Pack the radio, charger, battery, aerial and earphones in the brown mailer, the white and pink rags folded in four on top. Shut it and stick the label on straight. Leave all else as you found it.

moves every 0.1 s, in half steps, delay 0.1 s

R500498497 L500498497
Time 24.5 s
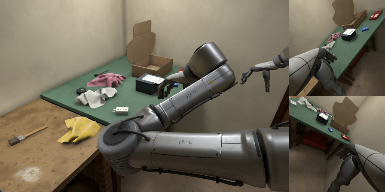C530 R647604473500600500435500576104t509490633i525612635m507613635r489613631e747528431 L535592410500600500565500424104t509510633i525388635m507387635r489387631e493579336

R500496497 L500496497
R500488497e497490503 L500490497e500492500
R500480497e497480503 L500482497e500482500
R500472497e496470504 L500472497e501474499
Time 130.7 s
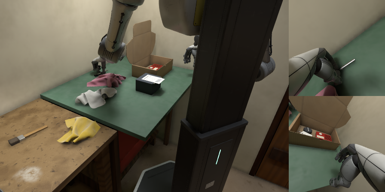C530 R581605552500600500457500590063t512511634i525590635m507590635r489591632e634574456 L430632565500600500586500449000t518459622i519440624m507453571r489456563e468559467

hold
Lr500499498
hold
L500498497
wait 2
L500492497
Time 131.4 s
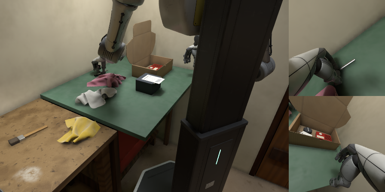C530 R581605552500600500457500590063t512511634i525590635m507590635r489591632e634574456 L430632565500600500586500449000t518459622i519440624m507452570r489455561e468560467

L501486499
L500482500
L499482499
L500482497
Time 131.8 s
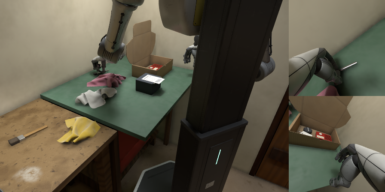C530 R581605552500600500457500590063t512511634i525590635m507590635r489591632e634574456 L430630565500600500586500449000t518459622i519440624m507452570r489455561e467560466

L500482497
L500482497
L500482497
L500484497
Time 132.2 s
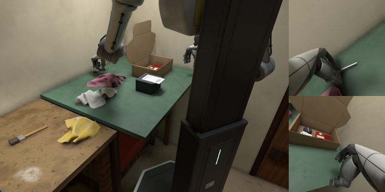C530 R581605552500600500457500590063t512511634i525590635m507590635r489591632e634574456 L430626565500600500586500449000t518459622i519440624m507452570r489455561e466560465

L501484499
L501482499
L501482499
L501482499
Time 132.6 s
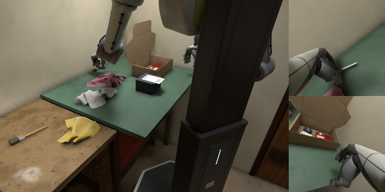C530 R581605552500600500457500590063t512511634i525590635m507590635r489591632e634574456 L430622565500600500586500449000t518459622i519440624m507452570r489455561e466560464

L500484497
L500490497500502500500
hold
hold
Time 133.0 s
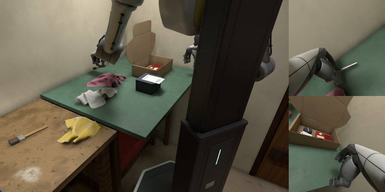C530 R581605552500600500457500590063t512511634i525590635m507590635r489591632e634574456 L430620565500600500585500448000t518459622i519440624m507452570r489455561e466560464

hold
L500488497
L499476493
L498464487500502500500
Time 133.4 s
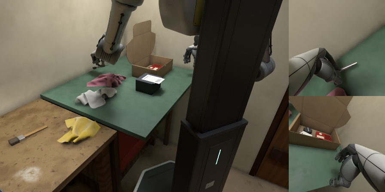C530 R581605552500600500457500590063t512511634i525590635m507590635r489591632e634574456 L430618564500600500585500448000t518459622i519440624m507452570r489455561e465561463

L498454484
L497446480500504500500
L497444472e477504475
L498450459500506500500e477506463
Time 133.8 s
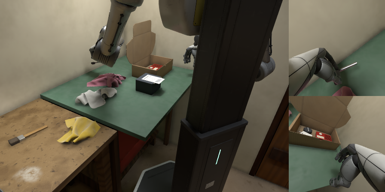C530 R581605552500600500457500590063t512511634i525590635m507590635r489591632e634574456 L430607560500600501584500446000t518458622i519440624m507452570r489455561e462562458

L498460448499510499500e480510452
L498472439499512499500
L498482436499512499500
L500488435500512500500
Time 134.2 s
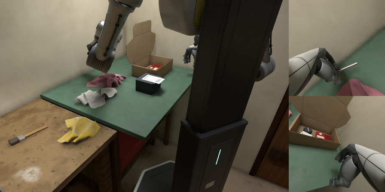C530 R581605552500600500457500590063t512511634i525590635m507590635r489591632e634574456 L429600548500600501579500439000t518458622i519440624m507452570r489455561e458565445

L504490434500512500500
L508490432499512499500
L515490436499512499500
L521492442499514499500e490504442
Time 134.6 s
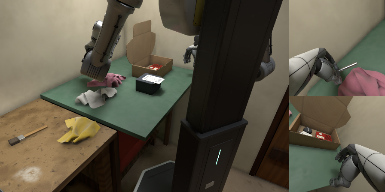C530 R581605552500600500457500590063t512511634i525590635m507590635r489591632e634574456 L431598534500600501573500432000t518458622i519440624m507452570r489455561e456568430

L528492449497516500500e490502445
L532494456500520500500
L538496462500524500500
L545496463499526499500
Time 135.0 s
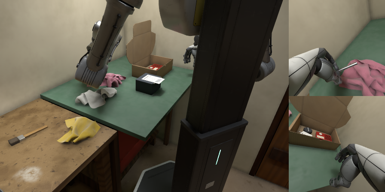C530 R581605552500600500457500590063t512511634i525590635m507590635r489591632e634574456 L438597524500600501562501422000t518458622i519440624m507452570r489455561e455568418

L551494463499526499500
L553496463499526499500
L555496464500526500500
L558496464501526499500
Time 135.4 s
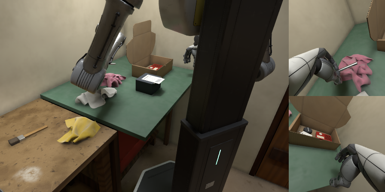C530 R581605552500600500457500590063t512511634i525590635m507590635r489591632e634574456 L449596516499600500545501411000t518458622i519440624m507452570r489455561e455568408

L558496464500526497500
L555496464499526499500
L555496464499526499500e488488466
L558496467499526499500e487488470
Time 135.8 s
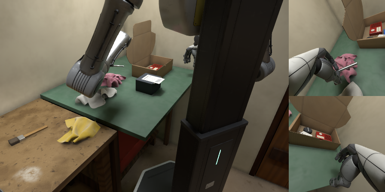C530 R581605552500600500457500590063t512511634i525590635m507590635r489591632e634574456 L462595508500600500527500404000t518458622i519440624m507452570r489455561e454566400

L558498473500528500500
L556498483501528499500
L554498491500526497500
L555496507499524499500
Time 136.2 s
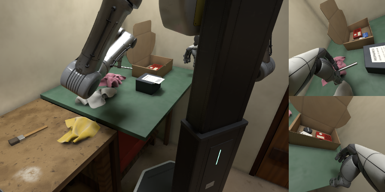C530 R581605552500600500457500590063t512511634i525590635m507590635r489591632e634574456 L472595504500600501509501400000t518458622i519440624m507452570r489455561e453565396

L552496521500520500500
L550498535500518500500
L546500545499516499500
L540498551500514497500
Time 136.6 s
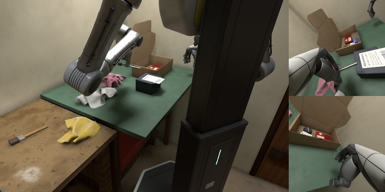C530 R581605552500600500457500590063t512511634i525590635m507590635r489591632e634574456 L485595511500600500492500400000t518458622i519440624m507452570r489455561e453566407

L534498553501512499500
L534500553500510500500
L533498555500510500500
L533498555501512499500
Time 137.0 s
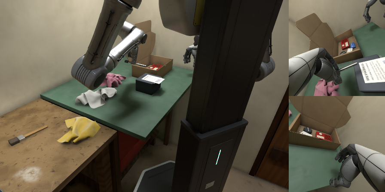C530 R581605552500600500457500590063t512511634i525590635m507590635r489591632e634574456 L492595524500600499484499401000t518458622i519440624m507452570r489455561e454568422

L533498555501512499500
L533498555501510499500
L533498555503510500500
L533498555501512501500
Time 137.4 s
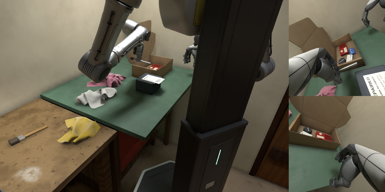C530 R581605552500600500457500590063t512511634i525590635m507590635r489591632e634574456 L499595535500600500476500403000t518458622i519440624m507452570r489455561e456567433

L533498555500512500500
L533498555501512499500
L532498553501510499500
L533498552503510500500
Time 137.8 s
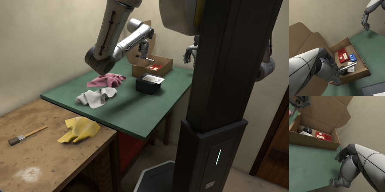C530 R581605552500600500457500590063t512511634i525590635m507590635r489591632e634574456 L506596548500600499467499405000t518458622i519440624m507452570r489455561e459565447

L533502552503512500500
L529512548501510499500
L523526542501508499500
L510544524
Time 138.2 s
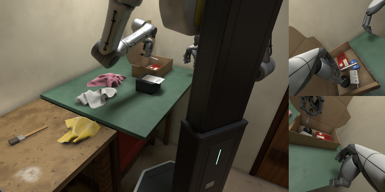C530 R581605552500600500457500590063t512511634i525590635m507590635r489591632e634574456 L513598559500600499460500408000t518458622i519440624m507452570r489455561e463562459

L501556507
L496556499
L496548496
L497536497
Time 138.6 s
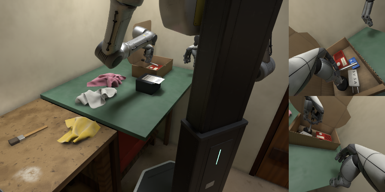C530 R581605552500600500457500590063t512511634i525590635m507590635r489591632e634574456 L513610562500600500459500409000t518458622i519440624m507452570r489455561e466563460

L499526499
hold
L500502497
hold
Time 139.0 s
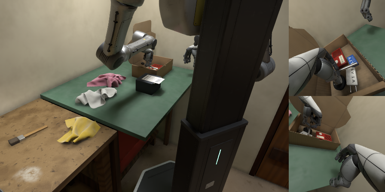C530 R581605552500600500457500590063t512511634i525590635m507590635r489591632e634574456 L513615562500600500459500409000t518458622i519440624m507452570r489455561e468564459

hold
L500500497
L500506497
L499510496500502500500
L499514496
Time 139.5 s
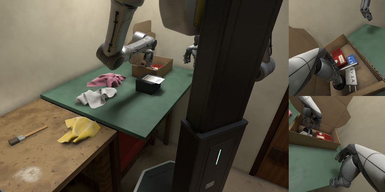C530 R581605552500600500457500590063t512511634i525590635m507590635r489591632e634574456 L513616562500600500459500409000t518458622i519440624m507452570r489455561e468564459

L499518496
L501520496
L501518496
L500516497
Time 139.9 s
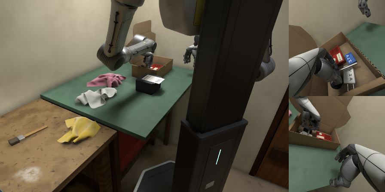C530 R581605552500600500457500590063t512511634i525590635m507590635r489591632e634574456 L513621561500600500458500409000t518458622i519440624m507452570r489455561e469565458

L500512497
L499508496
hold
hold
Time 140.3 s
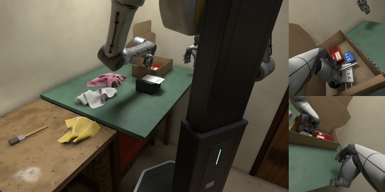C530 R581605552500600500457500590063t512511634i525590635m507590635r489591632e634574456 L513623561500600500458500409000t518458622i519440624m507452570r489455561e470565458

hold
L501500499
L501502499
L500502497
L500502497
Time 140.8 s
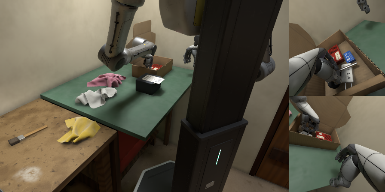C530 R581605552500600500457500590063t512511634i525590635m507590635r489591632e634574456 L513623561500600500458500409000t518458622i519440624m507452570r489455561e470565458

L500504497
L501504499
hold
L499502499
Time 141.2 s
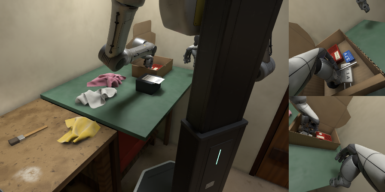C530 R581605552500600500457500590063t512511634i525590635m507590635r489591632e634574456 L514624561500600500458500409000t518458622i519440624m507452570r489455561e470565458

L499504499
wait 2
Li500503499
Lt500499500i500501500
Lt500501500i500499500
hold
L500500497t500501500i500499500
Lt500502500i500499500
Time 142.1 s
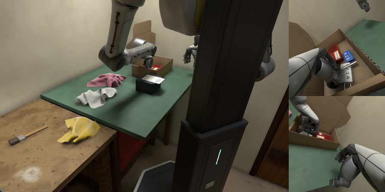C530 R581605552500600500457500590063t512511634i525590635m507590635r489591632e634574456 L513625561500600500458500409000t518459622i519439624m507452570r489455561e471565458

L500498497t500504500i500496500
Lt499507500i499492500m500501503r500501503
Lm500501506r500501506
Li499496500m500500507r500502507
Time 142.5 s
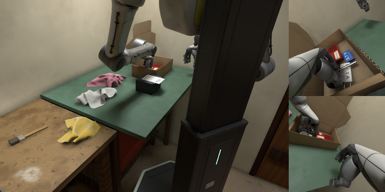C530 R581605552500600500457500590063t512511634i525590635m507590635r489591632e634574456 L514625561500600500458500409007t517465622i518432624m507453572r489456564e471565458

Lm500500507r500501506
Lt500501500r500501504
hold
Lm500500502
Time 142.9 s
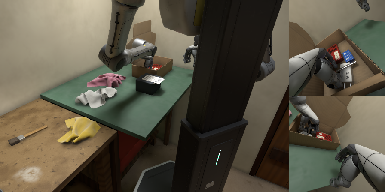C530 R581605552500600500457500590063t512511634i525590635m507590635r489591632e634574456 L514625561500600500458500409009t517467622i518431624m507453580r489457571e471565458

Lr500500501
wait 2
R499496499 L500486497
R497494497 L500470497
R494492497 L499454499499500501500
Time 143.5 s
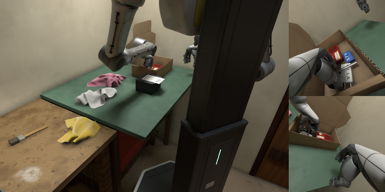C530 R581604552500600500457500590063t512511634i525590635m507590635r489591632e634574456 L514622561500600500458500409009t517467622i518431624m507453580r489457571e470565458

R493490499 L500440497
R493486499 L500428497
R491486497 L499420496500500500500
R491486497 L494418489
